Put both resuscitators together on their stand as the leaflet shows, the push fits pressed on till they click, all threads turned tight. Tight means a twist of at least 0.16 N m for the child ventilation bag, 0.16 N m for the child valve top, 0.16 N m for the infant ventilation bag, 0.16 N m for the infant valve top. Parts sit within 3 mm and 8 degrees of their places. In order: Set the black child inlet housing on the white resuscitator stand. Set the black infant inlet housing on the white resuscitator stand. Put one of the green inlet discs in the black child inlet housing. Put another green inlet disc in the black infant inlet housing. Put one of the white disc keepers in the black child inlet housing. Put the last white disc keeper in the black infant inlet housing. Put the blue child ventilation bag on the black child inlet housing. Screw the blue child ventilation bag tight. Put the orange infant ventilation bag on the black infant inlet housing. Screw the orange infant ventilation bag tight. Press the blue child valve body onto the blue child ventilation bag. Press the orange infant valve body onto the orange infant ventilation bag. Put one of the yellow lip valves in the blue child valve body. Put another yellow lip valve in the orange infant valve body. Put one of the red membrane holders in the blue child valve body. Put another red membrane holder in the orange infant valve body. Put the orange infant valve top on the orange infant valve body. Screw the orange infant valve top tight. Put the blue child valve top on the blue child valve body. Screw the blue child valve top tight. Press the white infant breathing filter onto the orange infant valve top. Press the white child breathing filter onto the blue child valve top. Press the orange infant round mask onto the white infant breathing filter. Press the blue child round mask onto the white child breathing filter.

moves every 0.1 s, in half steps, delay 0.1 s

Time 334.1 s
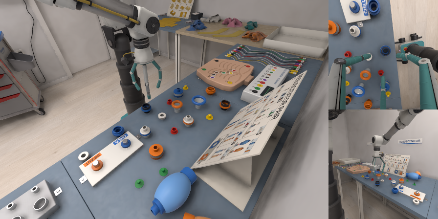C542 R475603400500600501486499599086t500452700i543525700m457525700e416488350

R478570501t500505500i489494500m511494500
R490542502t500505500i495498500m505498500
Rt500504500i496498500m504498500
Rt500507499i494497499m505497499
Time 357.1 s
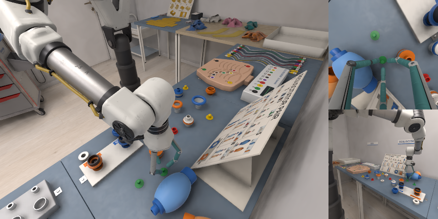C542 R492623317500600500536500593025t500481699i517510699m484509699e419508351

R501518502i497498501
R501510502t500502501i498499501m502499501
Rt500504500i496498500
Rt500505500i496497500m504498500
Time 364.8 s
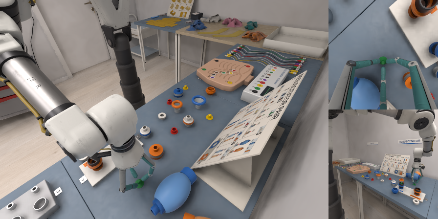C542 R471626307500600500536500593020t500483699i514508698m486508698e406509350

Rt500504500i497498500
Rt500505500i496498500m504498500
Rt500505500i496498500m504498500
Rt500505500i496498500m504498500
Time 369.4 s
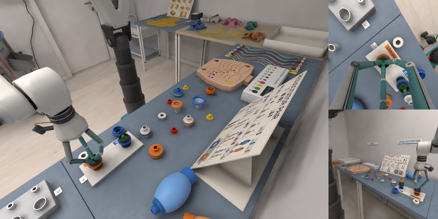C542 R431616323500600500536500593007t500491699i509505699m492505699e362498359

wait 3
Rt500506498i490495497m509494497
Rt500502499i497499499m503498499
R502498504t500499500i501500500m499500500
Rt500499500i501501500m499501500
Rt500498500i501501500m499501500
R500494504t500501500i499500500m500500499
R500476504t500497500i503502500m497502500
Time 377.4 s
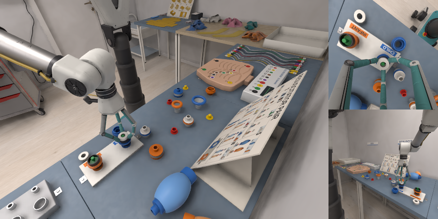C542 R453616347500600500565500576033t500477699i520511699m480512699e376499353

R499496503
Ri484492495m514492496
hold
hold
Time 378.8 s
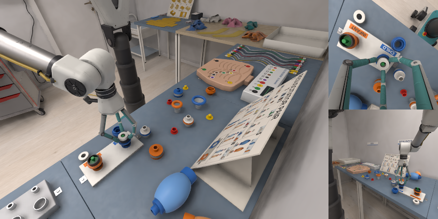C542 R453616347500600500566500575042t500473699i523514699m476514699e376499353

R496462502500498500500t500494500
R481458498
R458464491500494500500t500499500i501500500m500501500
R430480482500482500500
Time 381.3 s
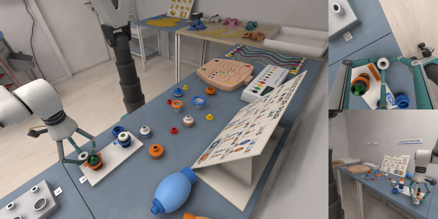C542 R413629334500600500519500598041t500472699i523513699m477513699e351499365

Rt500506500i495497500m504498500
Rt500502500i498499500m501499500
Rt500506498i493495498m508496498
Rt500510496i487492495m514492495
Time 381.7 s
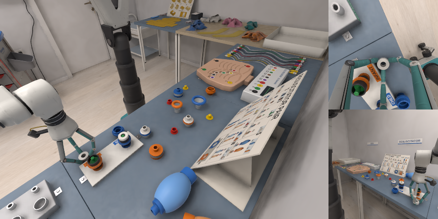C542 R413629334500600500519500598035t500476700i520512700m479512700e351499365

R501494502t500512496i484490494m516491494
R501474502
R504446500m515491495
R514416496
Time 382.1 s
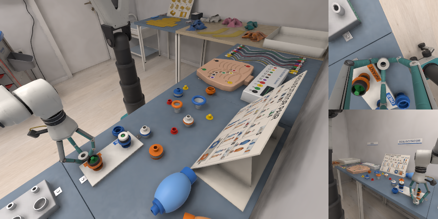C542 R413628334500600500519500598033t500477699i519512699m480512699e351499365

R525398488
R547400474
R568416460
R577444456e555500462
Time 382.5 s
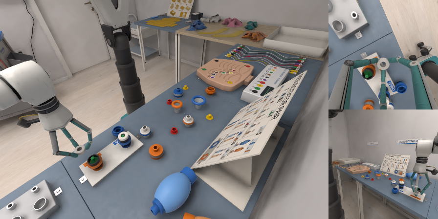C542 R417614332500600499519500598033t500477699i519511699m480512699e347496367

R573472458e566498457
R554502469e558498464
R533520480e546504475
R515522493e524510489
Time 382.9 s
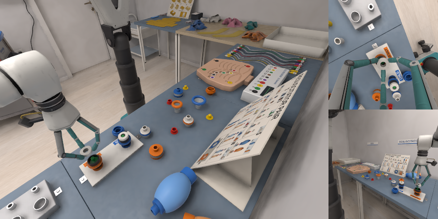C542 R429608324500600500519500598033t500477699i519511699m480512699e357496361

Re507510497
hold
hold
hold
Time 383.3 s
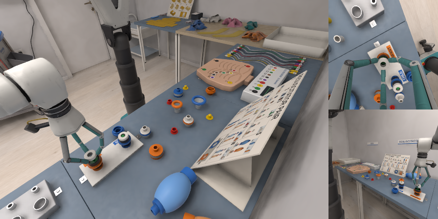C542 R431611323500600500519500598033t500477699i519511699m480512699e360497360

hold
R499502503
R500506504
R500510504
R500510504
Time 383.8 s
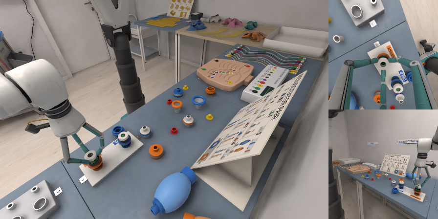C542 R431612323500600500519500598033t500477699i519511699m480512699e360497360

R500512504
R500512504
R500512504
R499512503
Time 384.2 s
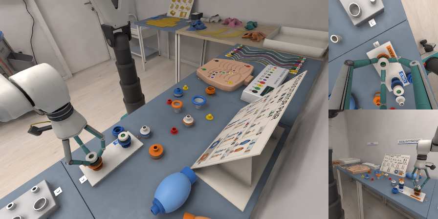C542 R431614323500600500519500598033t500477699i519511699m480512699e361498359

R499512503
R499512503
R502508504
R499496503
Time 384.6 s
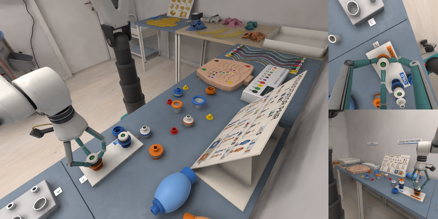C542 R431616323500600500519500598033t500477699i519511699m480511699e362499359

R501496502
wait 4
Rt500509498i487493496m512494497
Rt500503500i495497499m505498499
Rt500499500i501500500m499500500
Rt500499500i501500500m499500500
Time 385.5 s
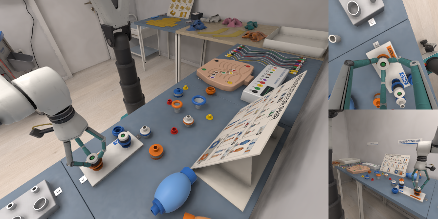C542 R431616323500600500519500598035t500476699i520512699m479512699e362499359

Rt500498500i501501500m499501500
Rt500498500i502501500m498501500
Rt500497500i503502500m497502500
R500494504t500498500m498501500
R500476504t500493500i506504500m494503500
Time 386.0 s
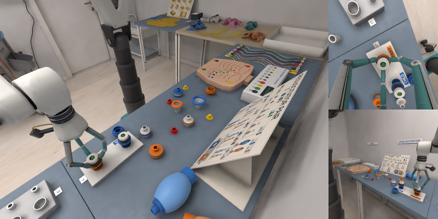C542 R431616323500600500519500598042t500473699i523513699m476514699e362499359

R503458503m495503500
R522448494500498500500i504502500
R546452485500496500500i502501500m498501500
R579462475500482500500t500494500i506503500m494504500
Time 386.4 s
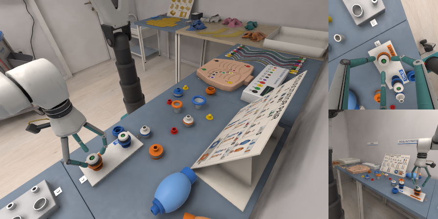C542 R433610323500600500518500598054t500466699i529517700m471516699e360498359

R603472466500468500500t500488500i511506500m489506500
R616478460500450500500t500484500i514508500m486508500
R618484459500436500500t500483500i515509500m485509500
R616486460498428501500t500483500i515509500m485509500e616508471
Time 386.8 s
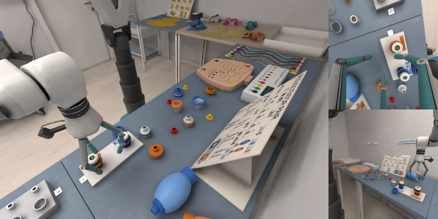C542 R449606316500600500498500600083t500452699i541524700m459524699e373498354

R610488462498424501500t500483500i515509500m485509500e613510477
R612488462498424501500t500488500i512507500m488507500e616512484
R614490461499426498500e625516489
R622490459499436498500e633522498
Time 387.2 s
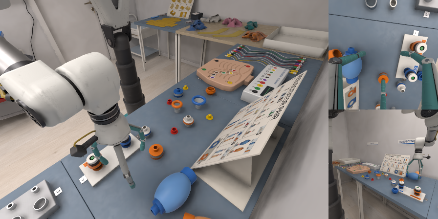C542 R469604309499600500456500590123t500432699i559534700m441534700e393500350

R622494459499450498500t500499500
R619498461497468499500
R609504463
R580514474
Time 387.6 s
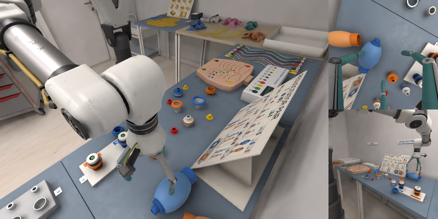C542 R489604302500600501433499574126t500431699i560535700m440535699e416503351

R552522485
R523518494
R508508498
hold
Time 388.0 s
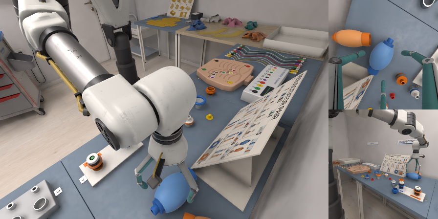C542 R498607299500600500432500573126t500431699i560535700m440535699e432509355

hold
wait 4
R498496505
hold
hold
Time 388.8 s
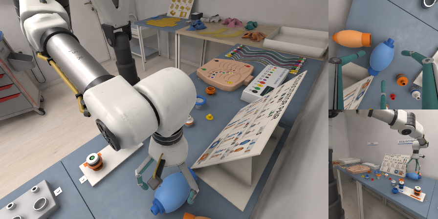C542 R499608298500600500432500573126t500431699i560535700m440535699e433509355

R497496503
hold
hold
R501500506493498508500
R503506507487498515500t500503500i498499500m502498500
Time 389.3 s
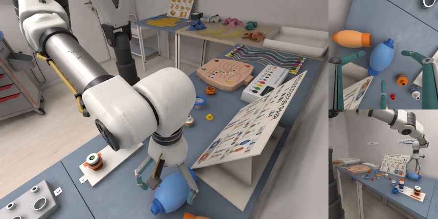C542 R498608298500600499432500573126t500431699i560535700m440535699e432509355

R506518508487498515500t500505500i497498500m504497500
R505532506t500505500i496498500m505497500
R500540504t500505500i496498500m505498500
R497544503t500503500i496498500
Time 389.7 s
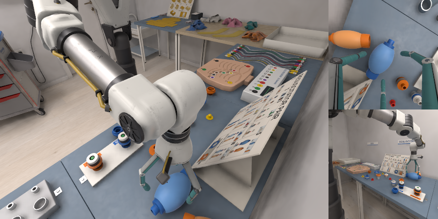C542 R499612298493600493431500573117t500436699i557533700m444532699e437509357

R497540503t500505500i495497500m506497500
R500536504t500502500i499499500m502499500
R500530504t500505500i496498500m504497500
R498524505t500505500i496498500m504497500
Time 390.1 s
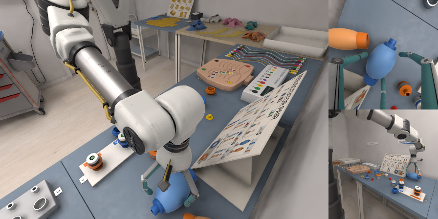C542 R499619298493600493431500573107t500440699i553531700m449530699e440515359

R496514506t500505500
R498504505t500505500i496497500m505498500
Rt500500501i496497500m505498500
Rt500499500i496497500m501500500
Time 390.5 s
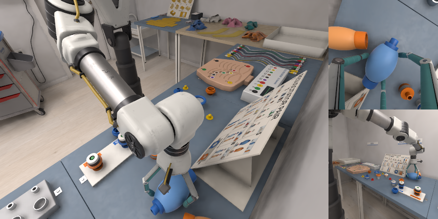C542 R499622298493600493431500573097t500445699i548528700m453528699e442517361

Rt500504500m503497500
Rt500513499i490494500m510493500
Rt500520498i482490498m519488498
Rt500520498i479487497m521486497
Rm521485497
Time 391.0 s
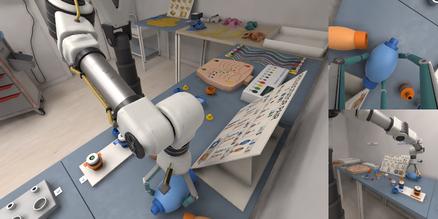C542 R499622298493600493431500573093t500447699i545528700m455528699e442517361

Ri481485497m520484497
hold
R498492505500498500500
R495474504501494497500
R493450503499486494500
R480420500496474486500
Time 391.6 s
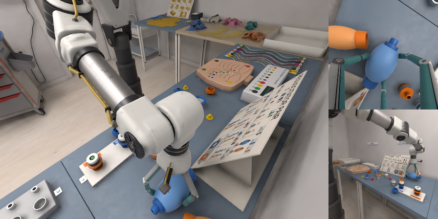C542 R499621298494600494430500571092t500447699i544527699m455528699e441517360

R467402500493462481500i482485497m519483497
R452396500485448472500
R444400502477438464500
R436410505467436458500
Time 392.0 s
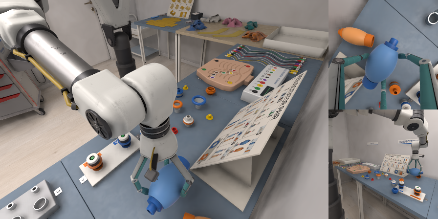C542 R494606297508599488416513552092t500446699i544527699m455527699e420505351

R434418509462438456500
R433430513457446454500i483485497
R432440516452452454500
R430450521449456455500
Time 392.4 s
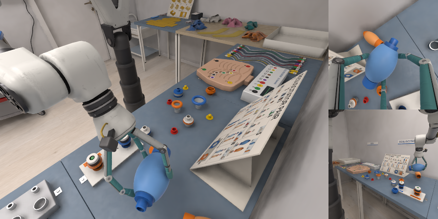C542 R485592296539588474411544515092t500446699i544527699m455527699e384499351

R428454526443460458500i484484498m519483497
R431462532442466465500
R437470536443472471500
R446476540443476478500
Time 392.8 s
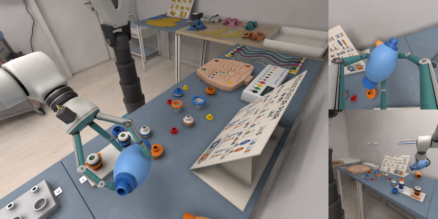C542 R474584298565565461425562478093t500446699i545526699m455527699e357498361

R453484546446478483500
R458488552446480487500
R461492558444482488500
R457496568434478491500
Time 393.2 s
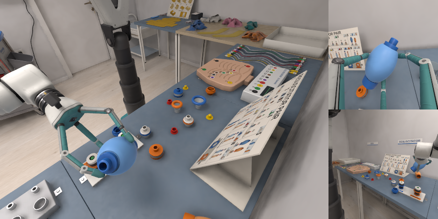C542 R465581303576544453435557450093t500446699i545526699m455527699e346496369

R448502579423476491500i484485498m518482498
R445510596415474493500
R448518608413474492500
R457524617422474492500
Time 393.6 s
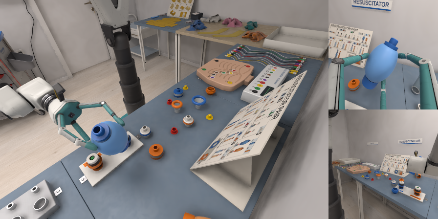C542 R457581316584519450446531421093t500446699i544526699m455526700e343496371

R467532621432476492500t500519499i485484498m518483497
R478538616455478494500
R489546604477482497500
R496548577492488502500e534534482
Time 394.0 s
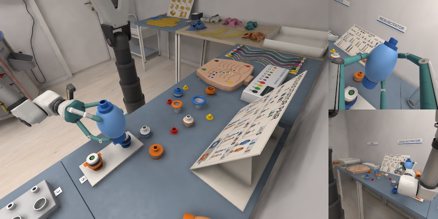C542 R452586336591498459459502409093t500445699i545525699m455525699e348504367

R499546551500492504500e529532487
R503532525500494504500
Ri486485498m517484497
hold
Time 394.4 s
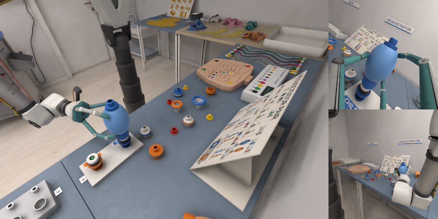C542 R452593344593499464464500407093t500445699i545525699m455525699e353509365

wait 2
R499496503
hold
R497498503502500499500
R497502503
R497506503504500498500
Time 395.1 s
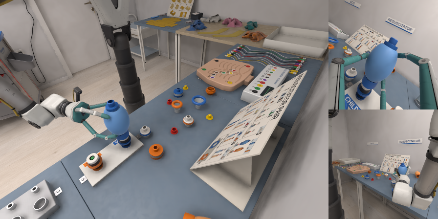C542 R452594345593500464464500407093t500445699i545525699m455525699e353510365

R500508504i487486498m516483497
R500508504
R502510504
R499512503
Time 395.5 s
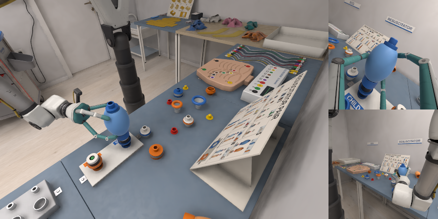C542 R452595345593500464464502407093t500445699i545525699m455525699e354511365

R501512502
R499512503
R499510503
R499510503i488485498
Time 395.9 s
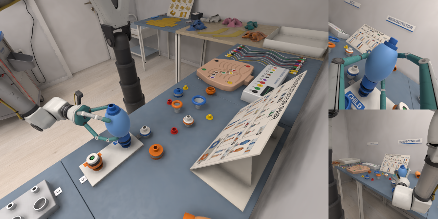C542 R452598345593500464464502407093t500444699i545525699m455525699e356513364

R499496503
hold
hold
hold
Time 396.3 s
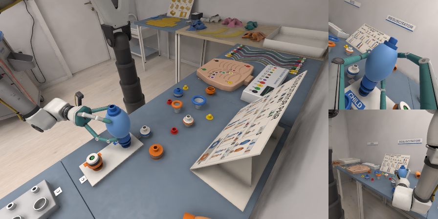C542 R452599345593500464464502407093t500444699i545524699m455525699e356514364

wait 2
Rt500520499i488487499m515485498
Rt500509500i495494500m507492500
Rt500499500i501500500m499500500
Rm499500500
R500496504t500499500i502501500m499501500
Rt500499500i502501500m499501500
Rt500497500i503501500m498501500
Rt500492500i509506500m490506500
R499496503501500502500t500493500m491505500
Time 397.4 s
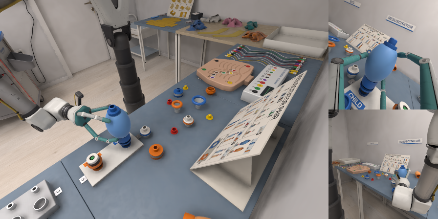C542 R452598345593500464464502407099t500441699i548526700m452527699e356513364

R492494506503500512500t500497500m494504500
R483488510509500524500t500501500
R481480511514500540500i500501500
R484472514520500553500
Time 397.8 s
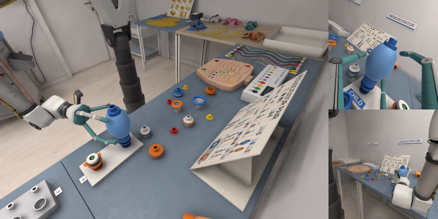C542 R451598345593506464464502407116t500435699i556531700m444532700e353510366

R494466511524500562500
R500464509525500563500
R502472508520498553500
R501482506515498537500
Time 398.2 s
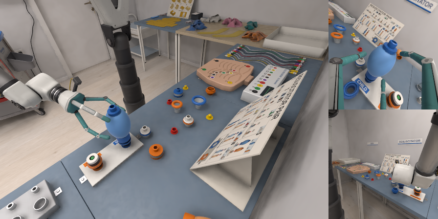C542 R449596346585539466463501407116t500436699i556532700m444532700e337493376

R503490505509500524500
R506492504508500518500
R506492504506500517500
R509490505508500516500
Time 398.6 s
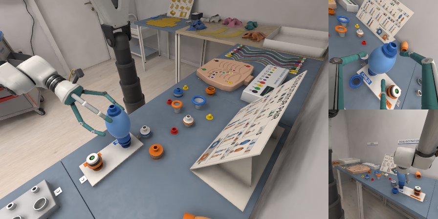C542 R448595347577557470463501407116t500436699i556532700m444532700e332489381

R510490513508498516500
R512490512508498518500
R519488507506494532500
R525484502504488551500
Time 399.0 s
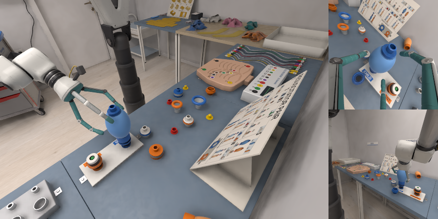C542 R448594347571565474464502407116t500436699i556532700m444532700e331488382

R529480496497474565500
R525484497492458570500
R522488499489440567500
R520492500487426563500
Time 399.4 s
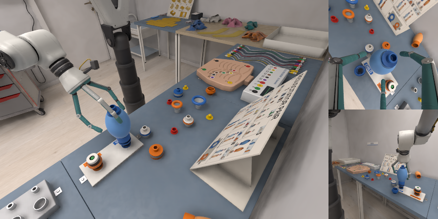C542 R451593347550585481478492403116t500436699i556532700m444532700e337491376

R517496499487416559500
R517498499489410553500t500502500i499499500m501500500
R515502500496408548500t500505500i496498500m504498500
R513506500500410542500t500505500e590504447
